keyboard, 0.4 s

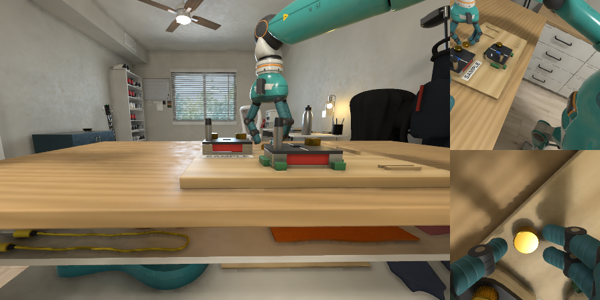R 102 44 431, 0 100 -1, 77 0 -64, 32, tips 0 -25 145, 12 24 147, -12 24 146. L -222 -236 165, 88 46 12, 27 -27 -93, 126, tips 0 75 145, 12 -74 147, -12 -74 147. Base. Camera 87, 0 17 99, 100 0 0

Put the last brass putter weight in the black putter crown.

R> f7 w1
